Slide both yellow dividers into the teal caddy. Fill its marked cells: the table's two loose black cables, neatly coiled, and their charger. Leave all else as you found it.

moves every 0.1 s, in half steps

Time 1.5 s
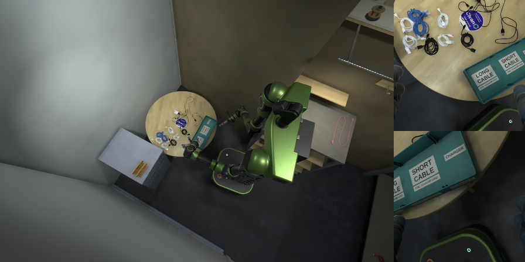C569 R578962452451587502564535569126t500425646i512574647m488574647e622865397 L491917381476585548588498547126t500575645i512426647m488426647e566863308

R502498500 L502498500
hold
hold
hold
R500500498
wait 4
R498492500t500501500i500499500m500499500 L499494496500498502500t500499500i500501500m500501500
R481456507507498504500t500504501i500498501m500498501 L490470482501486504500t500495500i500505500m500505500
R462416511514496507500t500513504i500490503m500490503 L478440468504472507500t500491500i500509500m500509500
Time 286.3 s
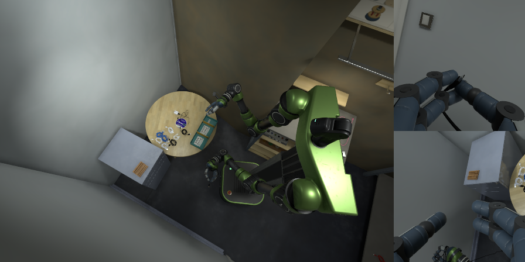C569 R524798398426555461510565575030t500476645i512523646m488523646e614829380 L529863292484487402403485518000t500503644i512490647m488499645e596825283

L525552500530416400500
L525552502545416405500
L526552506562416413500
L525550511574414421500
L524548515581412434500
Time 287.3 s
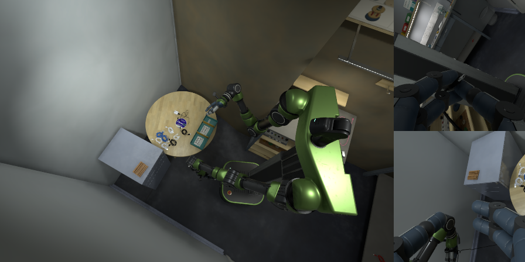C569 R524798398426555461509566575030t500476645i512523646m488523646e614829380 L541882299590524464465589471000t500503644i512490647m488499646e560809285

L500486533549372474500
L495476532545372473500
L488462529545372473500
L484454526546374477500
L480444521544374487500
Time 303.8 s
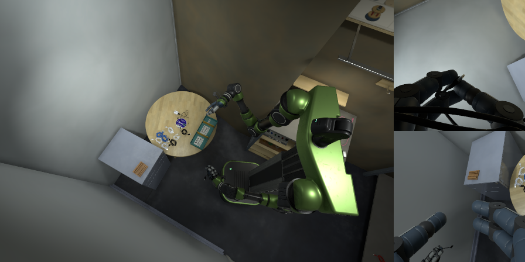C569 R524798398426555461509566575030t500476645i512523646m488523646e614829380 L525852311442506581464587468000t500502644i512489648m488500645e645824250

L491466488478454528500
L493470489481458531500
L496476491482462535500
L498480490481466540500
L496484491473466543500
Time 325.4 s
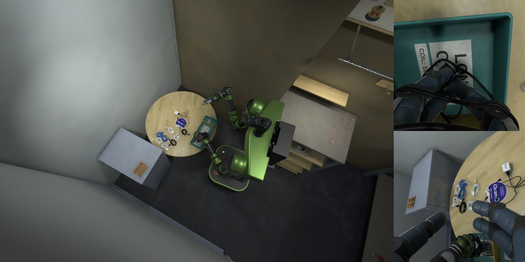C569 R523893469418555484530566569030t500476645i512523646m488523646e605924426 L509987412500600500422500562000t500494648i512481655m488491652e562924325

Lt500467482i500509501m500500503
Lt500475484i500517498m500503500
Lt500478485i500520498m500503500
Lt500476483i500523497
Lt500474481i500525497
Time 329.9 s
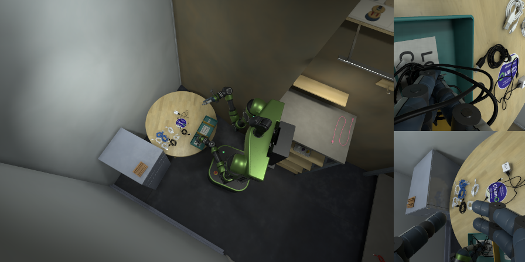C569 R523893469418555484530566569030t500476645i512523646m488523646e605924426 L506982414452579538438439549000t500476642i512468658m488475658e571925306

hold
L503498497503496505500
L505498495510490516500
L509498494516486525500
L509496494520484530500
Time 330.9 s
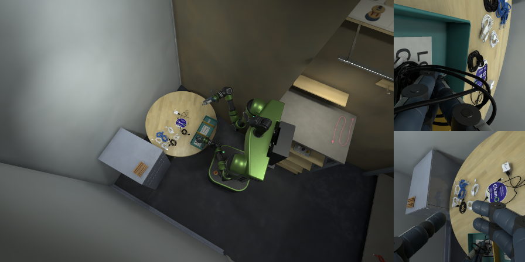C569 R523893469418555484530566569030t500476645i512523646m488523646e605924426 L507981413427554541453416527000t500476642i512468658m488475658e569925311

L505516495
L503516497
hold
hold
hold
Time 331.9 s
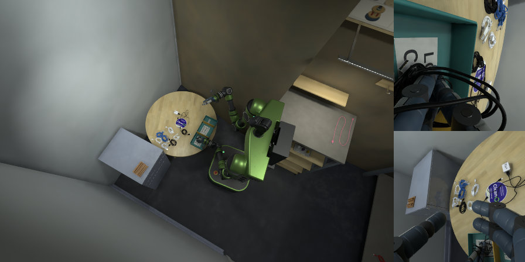C569 R523893469418555484530566569030t500476645i512523646m488523646e605924426 L508984413425551541455414525000t500476642i512468658m488475658e569925313

L515500492497500495500i500563478
L522500489496500493500i500561479
L525500486496500491500i500563478
L525498486496500491500i500561479
L525498484495500489500i500563478
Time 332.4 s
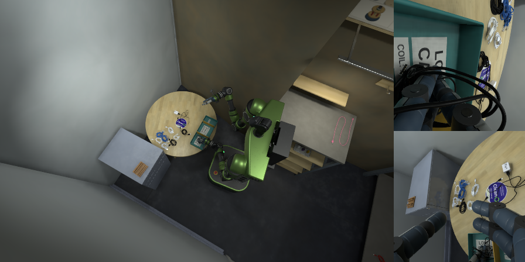C569 R523893469418555484530566569030t500476645i512523646m488523646e605924426 L512984411427556540451417527000t500476642i512468658m488475658e570925309

L525496484493498487500i500561479
L525492484492498485500i500563478
L522492489493500487500i500561479
L515494492i500563478
Li500561479
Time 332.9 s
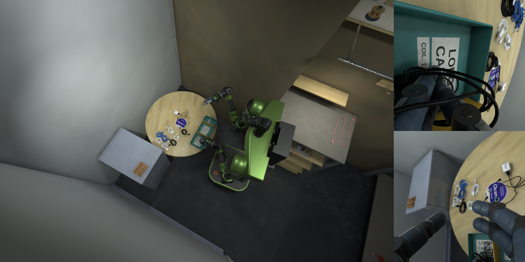C569 R523893469418555484530566569030t500476645i512523646m488523646e605924426 L517983408432564537444423531000t500476642i512468658m488475658e570925304

Li500563478
Li500561479
Li500563478
L500498498500500498500i500561479
L494496501493502487500i500563478
L489492505486506477500i500561479
L485488508480508468500i500563478
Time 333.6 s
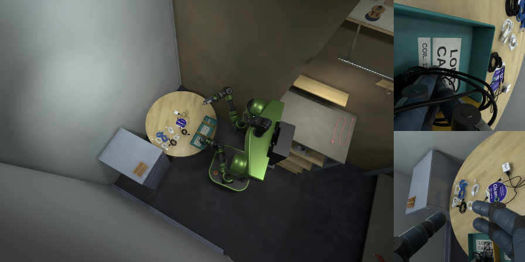C569 R523893469418555484530566569030t500476645i512523646m488523646e605924426 L516983408435567535441426533000t500476642i512468658m488475658e570925304

L485488508479510464500i500561479
L486488510479510464500i500563478
L486490510479510464500i500561479
L486492511477510464500i500563478
L488492509477510464500i500561479
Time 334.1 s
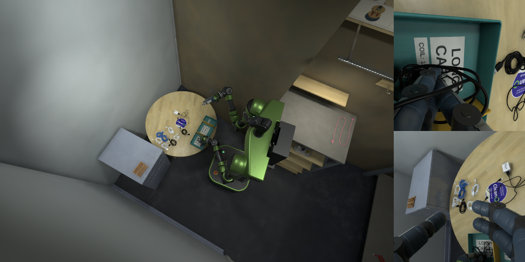C569 R523893469418555484530566569030t500476645i512523646m488523646e605924426 L514982410457586527427449547000t500476642i512468658m488475658e571925306

L490490509477510464500i500563478
L492486508475510465500i500561479
L492484508475510465500i500563478
L494480508474512467500i500561479
L494478508474512467500i500563478
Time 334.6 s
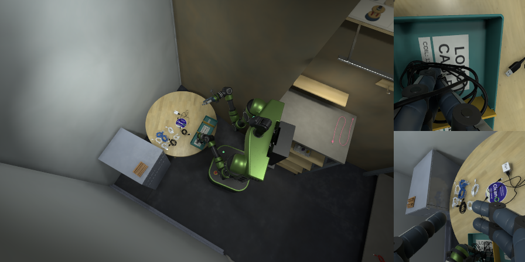C569 R523893469418555484530566569030t500476645i512523646m488523646e605924426 L512980412482598513422478558000t500476642i512468658m488475658e567925316

L496476507476512469500i500561479
L497482505482508477500i500563478
Li500561479
L501496498497502495500i500563478
L501498498i500561479
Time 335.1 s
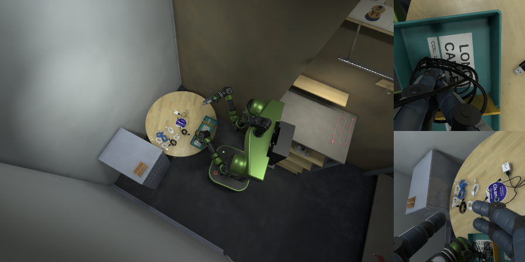C569 R523893469418555484530566569030t500476645i512523646m488523646e605924426 L511977413499600500424500565000t500476642i512468658m488475658e563924324

Li500563478
Li500561479
L500488498i500563478
L501470498i500561479
L501452498i500563478
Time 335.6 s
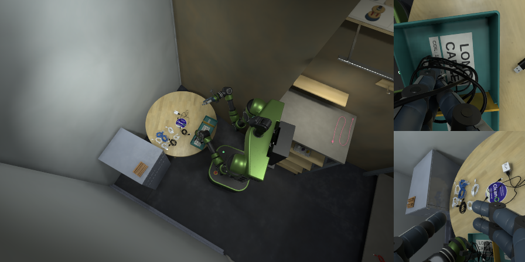C569 R523893469418555484530566569030t500476645i512523646m488523646e605924426 L511974413500600500424500565000t500476642i512468658m488475658e563924324

L502444500i500561479
L500450500i500563478
L500468500i500561479
Li500563478
Li500561479
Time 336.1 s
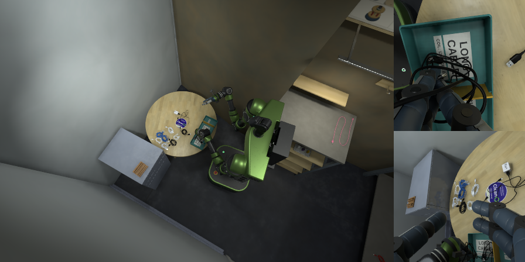C569 R523893469418555484530566569030t500476645i512523646m488523646e605924426 L511967413500600500424500565000t500476642i512468658m488475658e562924325

Li500563478
Li500561479
L501500498i500563478
L508510500i500561479
L513520503i500563478
L520530506i500561479
L520530506i500563478
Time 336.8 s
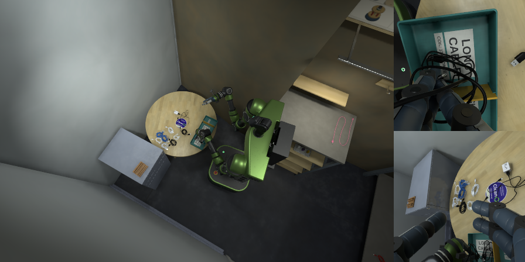C569 R523893469418555484530566569030t500476645i512523646m488523646e605924426 L513970414500600500424500565000t500476642i512468658m488475658e563924324

L515522505i500561479
Li500563478
Li500561479
Li500563478
Li500561479
Li500563478
Lt500493496i500517499m500507499
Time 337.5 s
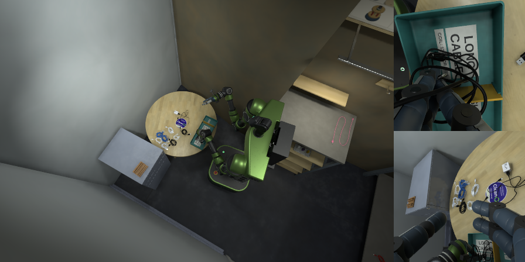C569 R523893469418555484530566569030t500476645i512523646m488523646e605924426 L515973414500600500424500565000t500476642i512468658m488475658e563924324

Lt500519509i500501500m500490500
Lt500550514i500475496m500476498
Lt500580508i500464491m500454491
Lt500581496i500463490
Lt500559491i500471491m500475492
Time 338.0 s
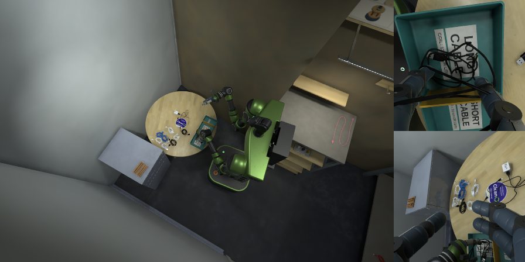C569 R523893469418555484530566569030t500476645i512523646m488523646e605924426 L515973414500600500424500565067t500537656i512459655m488447654e563924324

Lt500549489i500465491m500481494
Lt500529489i500474491m500478492
Lt500510495i500491496m500489496
Lt500501499i500498499m500496498
Lt500497501
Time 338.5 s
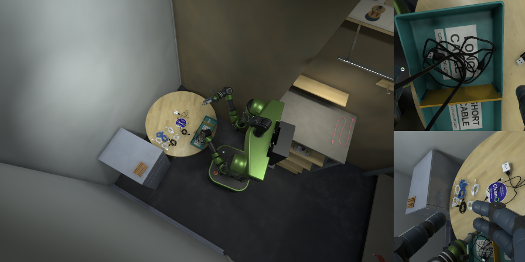C569 R523893469418555484530566569030t500476645i512523646m488523646e605924426 L515973414500600500424500565126t500577644i512425646m488425646e563924324

Li500502501
hold
hold
hold
hold
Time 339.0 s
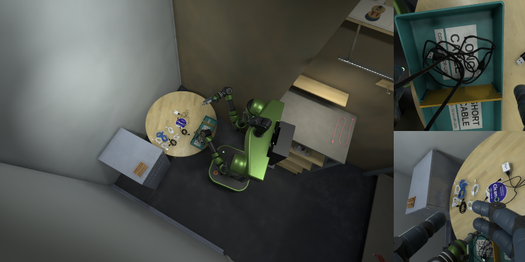C569 R523893469418555484530566569030t500476645i512523646m488523646e605924426 L515973414500600500424500565126t500576645i512426647m488426646e563924324

hold
hold
L494496499509498512500
L486492501518496523500
L482488502526494533500
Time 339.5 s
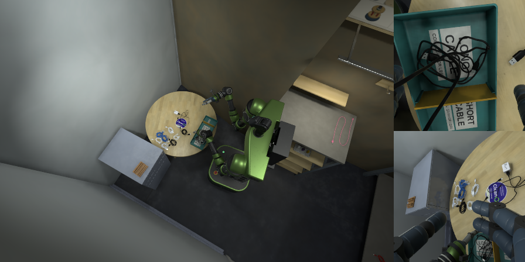C569 R523893469418555484530566569030t500476645i512523646m488523646e605924426 L514972415495600504423494564126t500576645i512426647m488426646e564924322

L481486505529494534500
L484490502529494536500
L484492502529494536500
L487496499527494537500
L489496496527494537500
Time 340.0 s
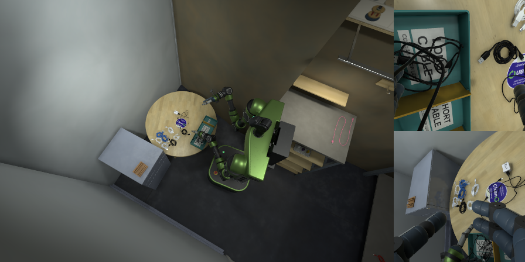C569 R523893469418555484530566569030t500476645i512523646m488523646e605924426 L509970416467591524427459555126t500576645i512426647m488426646e569925312

L492500494527492537500
L494502493527492537500
L496504493527492537500
L498504492525494535500
L499502496519496526500
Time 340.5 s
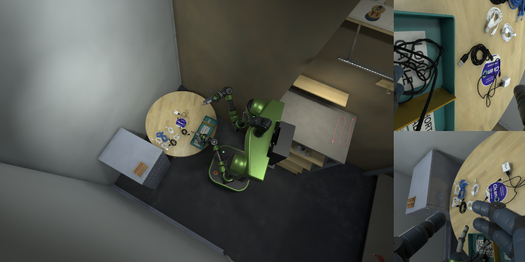C569 R523893469418555484530566569030t500476645i512523646m488523646e605924426 L507971415444574537438433541126t500576645i512426647m488426646e571925305

L500498498
hold
hold
hold
hold
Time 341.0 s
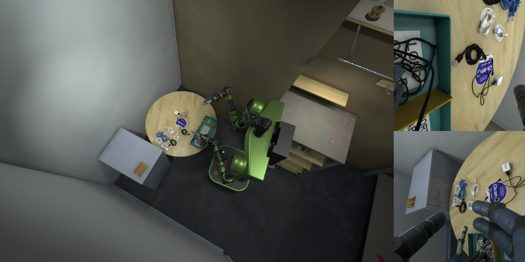C569 R523893469418555484530566569030t500476645i512523646m488523646e605924426 L507970415441571539441429539126t500576645i512426647m488426646e571925304

hold
hold
hold
L501488498
L503476497
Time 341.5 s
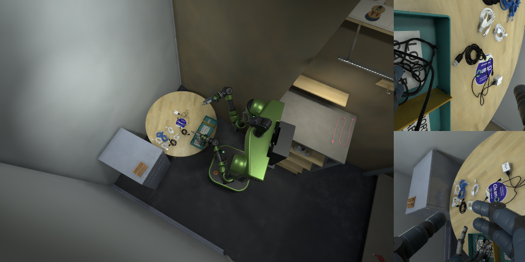C569 R523893469418555484530566569030t500476645i512523646m488523646e605924426 L507970415441571539441429539126t500576645i512426647m488426646e571925304

L505466497
L505464497
L503464497
L503466497
L501476498
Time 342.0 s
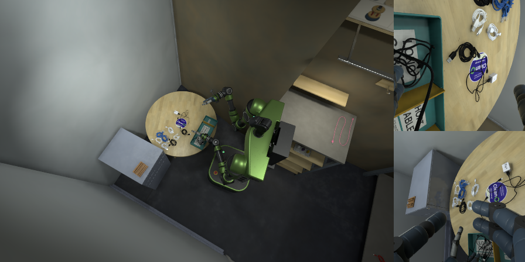C569 R523893469418555484530566569030t500476645i512523646m488523646e605924426 L508963414441571539441429539126t500576645i512426647m488426646e571925303

L501486498
hold
hold
hold
Lt500499501m500501501
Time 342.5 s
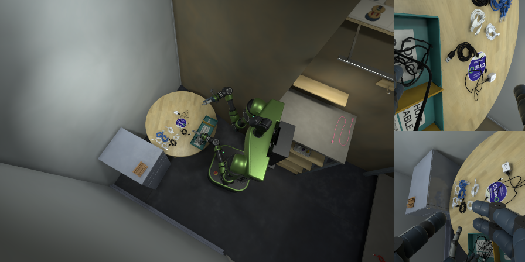C569 R523893469418555484530566569030t500476645i512523646m488523646e605924426 L508962414441571539441429539126t500576645i512426647m488426646e571925302

Lt500486506i500509504m500508504
Lt500453511i500526509m500530510
Lt500423504i500549510m500552510
Lt500405482i500550506m500551506
Lt500426474i500542500
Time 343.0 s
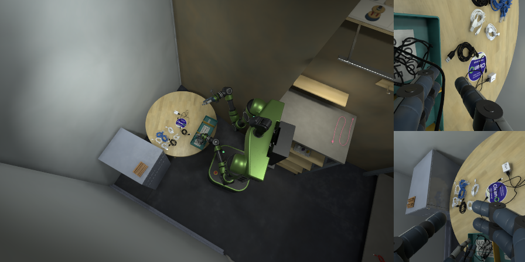C569 R523893469418555484530566569030t500476645i512523646m488523646e605924426 L508962414441571539441429539000t500488648i512473658m488474657e571925302

Lt500458478
Li500514498
Lt500483488m500509499
Lt500483487i500515498
Lt500481486i500518497
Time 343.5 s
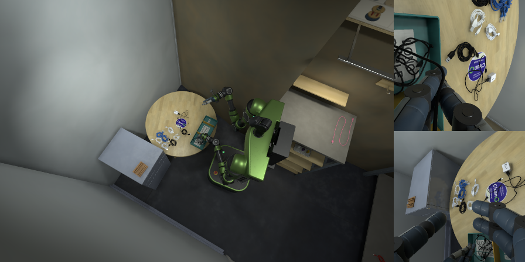C569 R523893469418555484530566569030t500476645i512523646m488523646e605924426 L508962414441571539441429539000t500477643i512476657m488474658e571925302

Lt500488492i500513498
Lt500498499i500506500m500502500
Lt500529511i500486499m500485499
Lt500561513i500464494m500460493
Lt500590502i500453489m500459491
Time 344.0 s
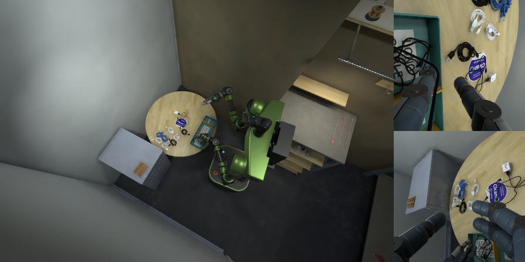C569 R523893469418555484530566569030t500476645i512523646m488523646e605924426 L508962414441571539441429539022t500502653i512464658m488461657e571925302

Lt500573493i500460488m500472492
Li500480493m500487495
Li500491496m500489496
hold
L501500498500500498500i500498499
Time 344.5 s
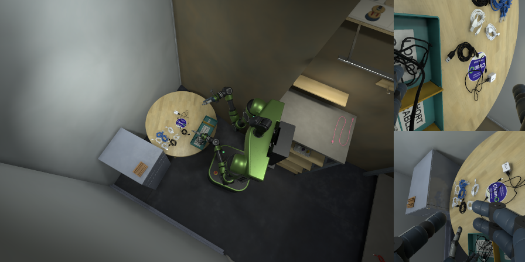C569 R523893469418555484530566569030t500476645i512523646m488523646e605924426 L508962414441571539441429539126t500575646i512426647m488427648e571925302

L503506497491502490500
L505510497484502477500m500499499
L507514496478504468500
L509514496475504465500
L511516495473506463500
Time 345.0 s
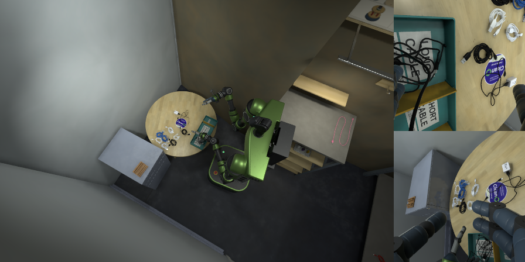C569 R523893469418555484530566569030t500476645i512523646m488523646e605924426 L509965414455584530431446548126t500575646i512426647m488426647e571925305

L511516495473506463500
L512518497475506463500
L511518495475506463500
L509518496475504463500
L509518496473504463500
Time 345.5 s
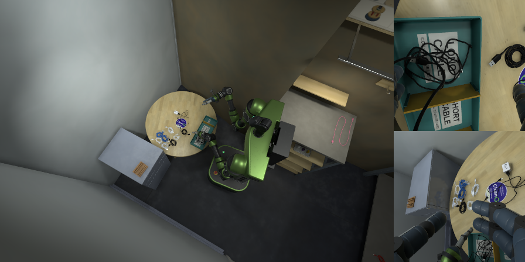C569 R523893469418555484530566569030t500476645i512523646m488523646e605924426 L512969413481597514422476558126t500575646i512426647m488426646e568925313

L509518496473504463500
L509518496475506465500
L507512496481504474500
hold
hold
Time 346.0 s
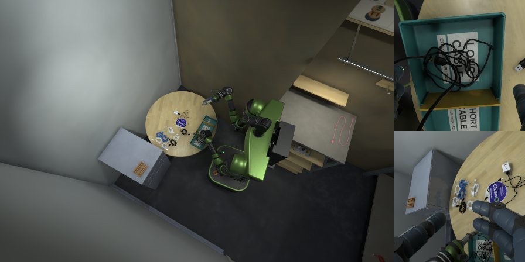C569 R523893469418555484530566569030t500476645i512523646m488523646e605924426 L514972412500600500422500562126t500575646i512426647m488426646e564924323

hold
hold
hold
hold
R491520506515500505500
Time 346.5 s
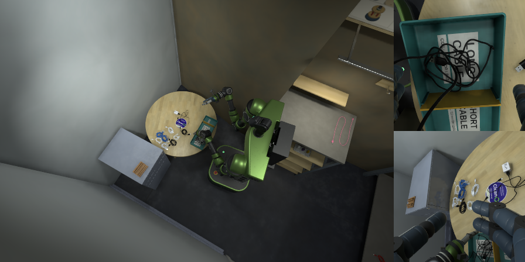C569 R523893469418555484530565569030t500476645i512523646m488523646e605924426 L514972412500600500421500562126t500575646i512426647m488426646e563924323

R483542514531500509500
R476560518542500513500
R477564514546498512500
R478564509546496512500
R481562507548494511500
